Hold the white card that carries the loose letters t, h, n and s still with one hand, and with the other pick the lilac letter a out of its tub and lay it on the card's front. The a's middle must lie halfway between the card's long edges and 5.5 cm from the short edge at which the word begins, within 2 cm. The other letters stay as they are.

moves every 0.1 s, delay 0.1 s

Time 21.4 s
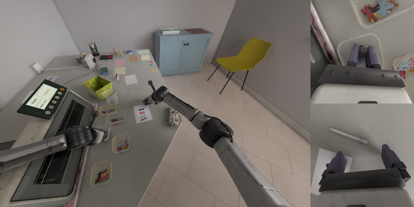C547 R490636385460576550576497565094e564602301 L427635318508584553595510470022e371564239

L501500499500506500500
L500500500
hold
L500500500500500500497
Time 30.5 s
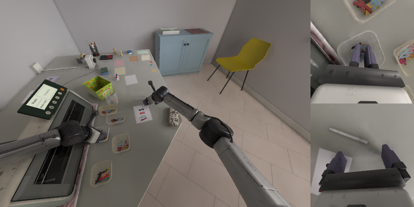C547 R490636385460576550576497565094e564602301 L426635315519589541589501455015e371560238

L499501500501502498500
L498503500500502498500
L498503501500502499500
L499502500
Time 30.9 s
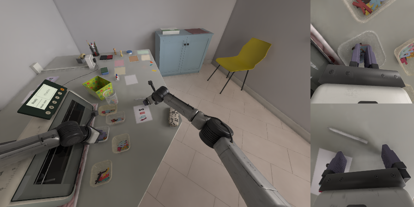C547 R490636385460576550576497565094e564602301 L426635316522589541588500453015e370561237

hold
L500501499
hold
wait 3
L500501500
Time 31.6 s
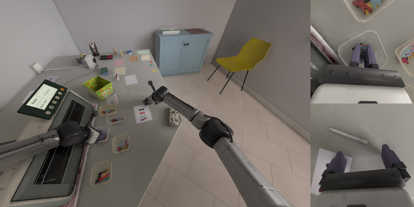C547 R490636385460576550576497565094e564602301 L425636316522589541588500452015e370561237

L500501501500499500500
L501500501500497500500
L502500501500495500500
L502500500500495500500e503497504
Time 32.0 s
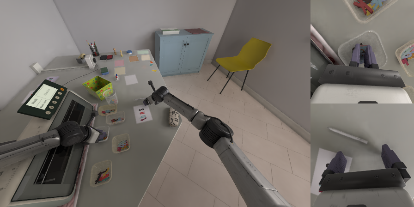C547 R490636385460576550576497565094e564602301 L425636316521589541589500454015e370561238

L501500500
hold
hold
hold
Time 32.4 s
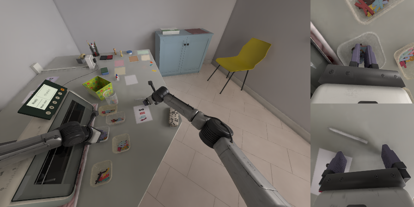C547 R490636385460576550576497565094e564603301 L426636316519589542591500458015e371561239

hold
L499499500500500499500
L498499500500500498500
L498499500499501496500
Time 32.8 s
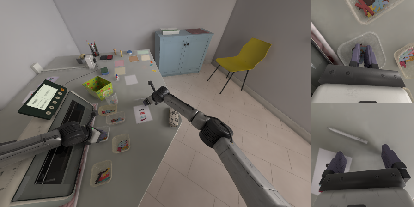C547 R490636385460576550576497565094e564603301 L426636316521588542591499458015e371561238

L498500500499501495500
L498500500499501496500
L498500500
L499500500500500499500
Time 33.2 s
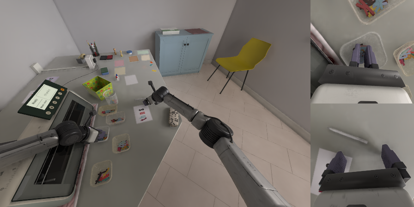C547 R490636385460576550576497565094e564603301 L425636317526588541590493457015e370562237

hold
L500501499500500500497
L500500499500500500496
hold
L500500500
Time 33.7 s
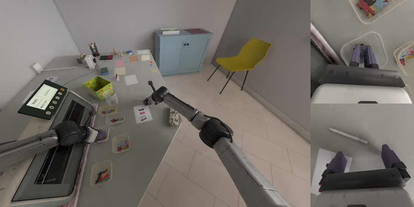C547 R490636385460576550576497565094e564603301 L425636316527587541590493457014e370562236

L500500500500500500497
L500501500
L500502499499501500503
hold
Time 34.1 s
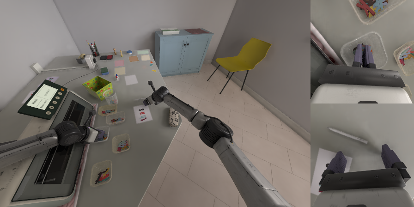C547 R490636385460576550576497565094e564603301 L425636317527587541590493457006e370563237

L500500500500500500500
L500500500
hold
hold
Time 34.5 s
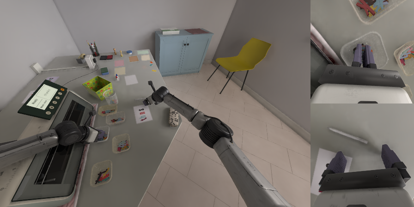C547 R490636385460576550576497565094e564603301 L425636317527588540590492457008e370563237

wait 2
L501500500
hold
L501500501
L501501502
hold
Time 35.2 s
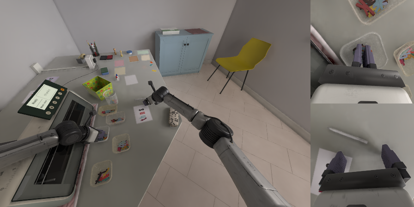C547 R490636385460576550576497565094e564603301 L425636317527588540590492457008e370563237

hold
L500500500
hold
hold
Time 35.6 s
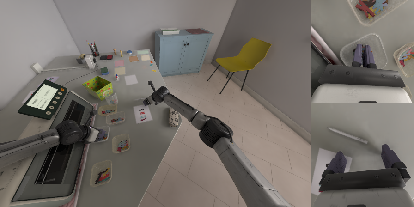C547 R490636385460576550576497565094e564603301 L425636317527588540590492457008e370563237

hold
L500501499
hold
hold
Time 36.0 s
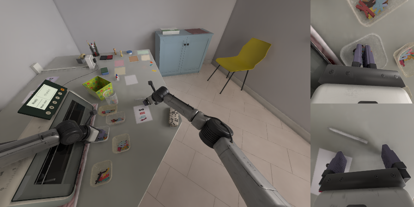C547 R490636385460576550576497565094e564603301 L425636317527587540590492457008e370563237

L501500498500500501500
L501499497501501502500
L501499496502502502500
L501499495502503503500
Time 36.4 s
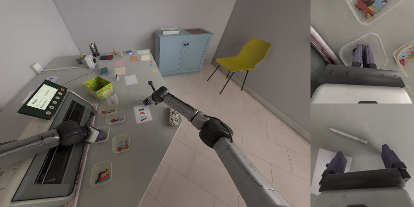C547 R490636385460576550576497565094e564603301 L425636317526588541589494456008e370562237

L501500495502503504500
L502501496502502503500
L501501498501501502500
L500501499
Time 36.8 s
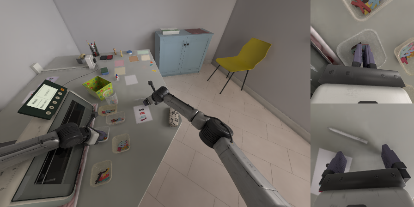C547 R490636385460576550576497565094e564603301 L426636315523587543588500453008e370562237

hold
L500501499
hold
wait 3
L501501500500498500500
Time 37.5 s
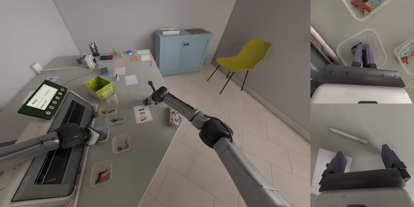C547 R490636384460576550576497565094e564603301 L426636315523588543588500452008e370562236

L502501500500496500500
L502501500500494500500
L502501500500494500500
hold
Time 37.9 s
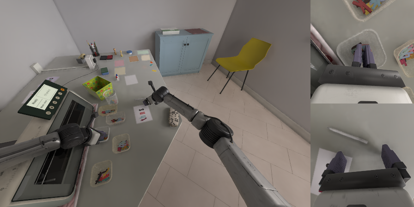C547 R490636385460576550576497565094e564603301 L426636315520588544591500458008e370562237

hold
hold
L500501500500495500500e501497501
L499501500500490500500
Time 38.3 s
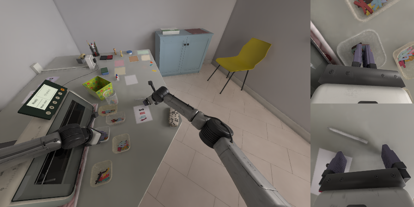C547 R490636385460576550576497565094e564603301 L427636315519588544591500460008e370562237

L499501500500488500500
L499501500500489500500
L499500500500491500500
L499499500500493500500
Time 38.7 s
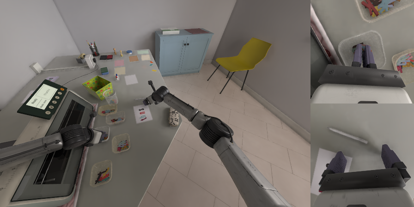C547 R490636385460576550576497565094e564602301 L426636315512587547597501474008e371561238

L499499499499491500500
L499499499497487501513
L498500499496484502500
L498500499497485502500
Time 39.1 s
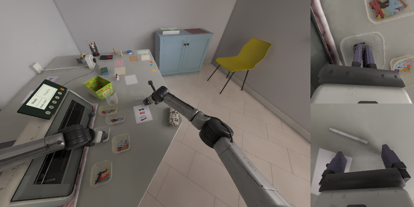C547 R490636385460576550576497565094e564602301 L425635315504589546599501489008e372561240

L499500498498491501500
hold
hold
L500501500
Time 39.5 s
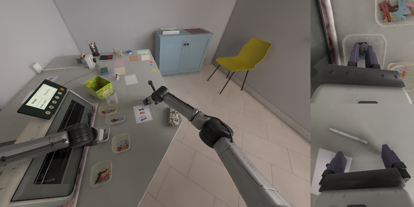C547 R490636385460576550576497565094e564602301 L425635315496590543600502503021e373561242

hold
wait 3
L499500500501502497500
L498500500501503495500
L498501499500502496500
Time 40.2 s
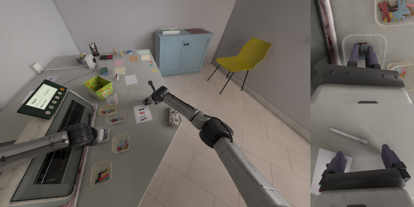C547 R490636385460576550576497565094e564602301 L425636315500590544600499502021e372562240

hold
hold
L501501500
hold
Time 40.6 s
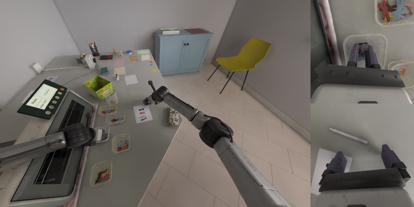C547 R490636385460576550576497565094e564602301 L424636315502590544600497500021e372562240

L502501500
L503501500
L503500499
L502500499
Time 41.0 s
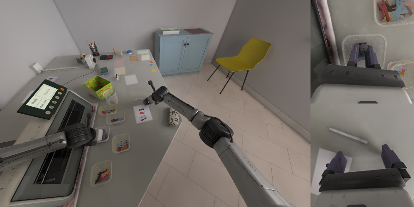C547 R490636385460576550576497565094e564602301 L425636315502590544600497500021e372562240

hold
hold
hold
hold
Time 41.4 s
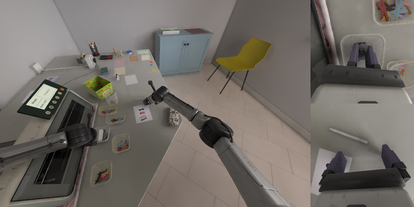C547 R490636385460576550576497565094e564602301 L426636315502590544600497500021e372562240

L500499500500501500500
L500498500500503500497
L500499499499507501500
L501500499498511501500
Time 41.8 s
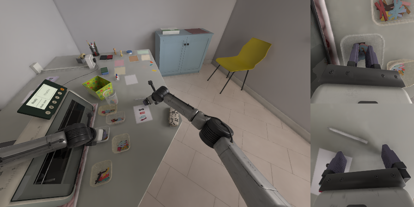C547 R490636385460576550576497565094e564602301 L426635315504590544600497497021e372562240

L501500499498513500500
L501500498498513500500e500495499
L501501498498513501500
L501501499498512501500
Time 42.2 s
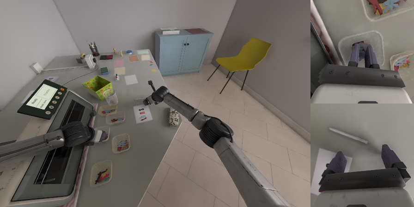C547 R490636385460576550576497565094e564602301 L426636314511591540598498478018e372561240

L500501499499509500500
L500501499499506500500
hold
hold
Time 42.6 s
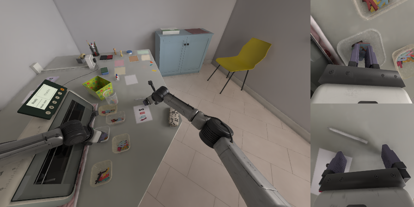C547 R490636385460576550576497565094e564602301 L426636314515592536594498466018e372560239

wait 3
L500501499
hold
hold
L501501500
L502501500
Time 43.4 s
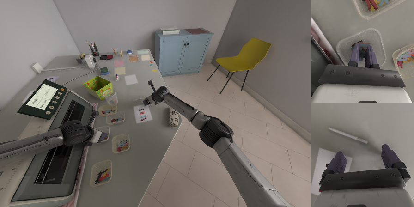C547 R490636385460576550576497565094e564602301 L426636314515592536594498466018e372561240

L502500500
L502500500
L502500500
L502500500
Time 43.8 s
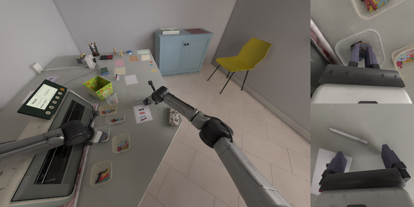C547 R490636385460576550576497565094e564602301 L427636314515592536594498467018e372561240

L503500500
hold
L501500500
hold
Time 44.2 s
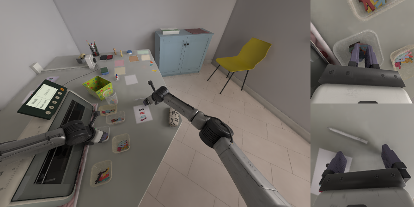C547 R490636385460576550576497565094e564602301 L428636314515592536594498467018e373561241

hold
L500500500
hold
L500500500501500500500
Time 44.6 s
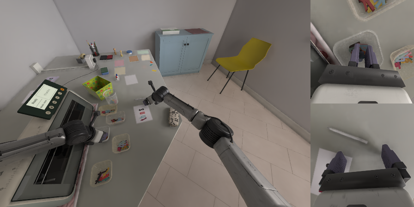C547 R490636385460576550576497565094e564602301 L428636314515592536594498467018e373561241

hold
L500500501502500500500
L501500502
L501500502502500500500
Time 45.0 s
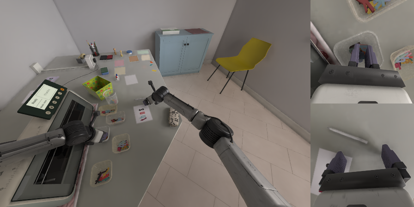C547 R490636385460576550576497565094e564602301 L428636315515591538594499466018e372561241

hold
L500500500
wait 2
L500500501
hold
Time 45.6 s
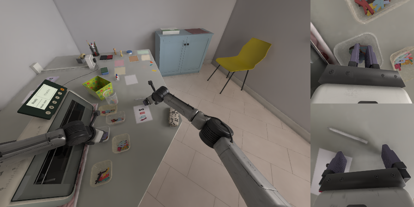C547 R490636385460576550576497565094e564602301 L428636316515591540594499466018e373561241

hold
hold
hold
L500501500
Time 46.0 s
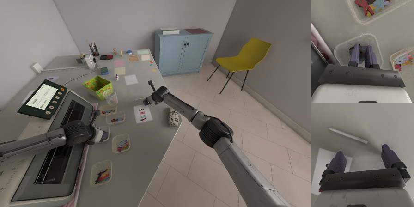C547 R490636385460576550576497565094e564602301 L428636316515591540594499466018e373561241

hold
hold
hold
hold
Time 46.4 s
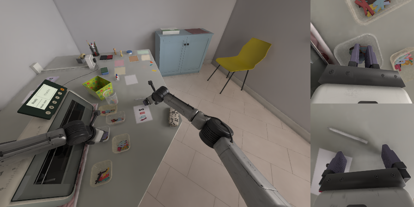C547 R490636385460576550576497565094e564602301 L428636316515591540594499466018e373561241

L501501500501500501500
L501501500501500502497
hold
L500501499
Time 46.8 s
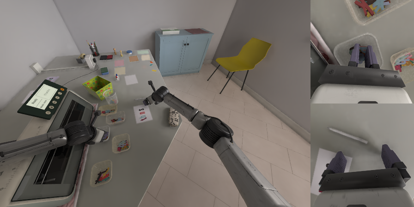C547 R490636385460576550576497565094e564602301 L428636316513591540594501466018e373561241

hold
hold
hold
hold
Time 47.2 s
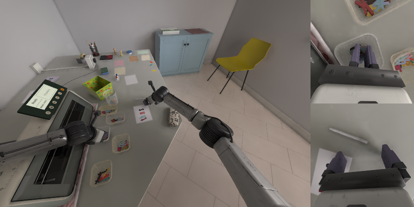C547 R490636384460576550576497565094e564602301 L428636316513591540594501466016e373561241

hold
L500500499
L500499499
L500498500
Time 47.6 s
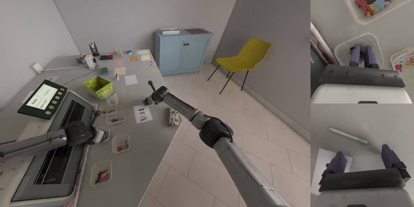C547 R490636384460576550576497565094e564602301 L428636316513591540594501466016e373561241

L500497500
L500497500
L500497500
L501497500
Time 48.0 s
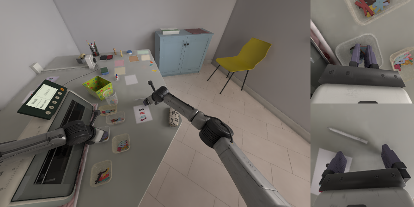C547 R490636385460576550576497565094e564602301 L428635316513591540594501466016e373561241

hold
hold
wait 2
L500497499
L500492500
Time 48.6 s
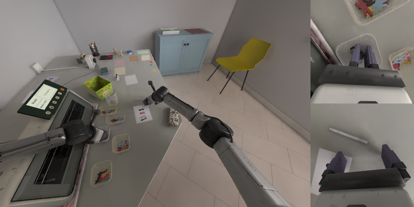C547 R490636385460576550576497565094e564602301 L428635316513591540594501466016e373560241

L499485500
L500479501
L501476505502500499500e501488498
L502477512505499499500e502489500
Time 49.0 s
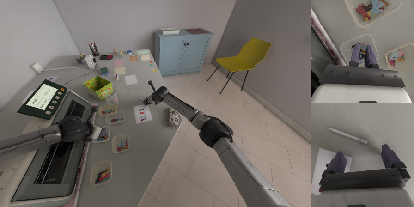C547 R490636385460576550576497565094e564602301 L428626317514590541594501466016e372556239

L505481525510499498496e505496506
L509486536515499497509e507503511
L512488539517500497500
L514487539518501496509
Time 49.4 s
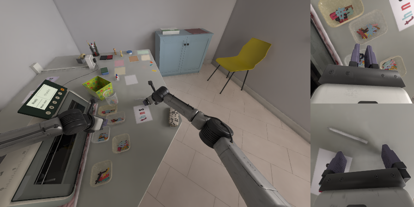C547 R490636385460576550576497565094e564602301 L431620328516582556595504468016e374556242

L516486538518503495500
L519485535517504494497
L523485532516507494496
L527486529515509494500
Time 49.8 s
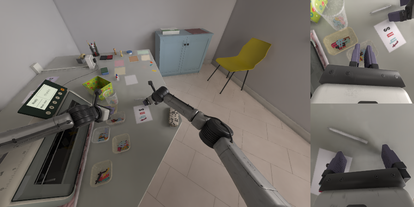C547 R490636385460576550576497565094e564603301 L439613344524564573593505465015e378560248

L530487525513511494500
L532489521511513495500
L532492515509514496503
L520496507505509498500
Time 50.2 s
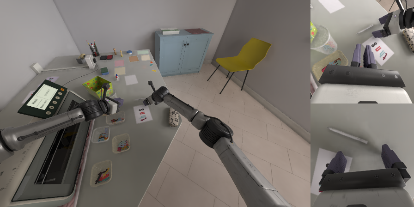C547 R490636385460576551576497565094e564603301 L454608356545546577585506447011e386564257

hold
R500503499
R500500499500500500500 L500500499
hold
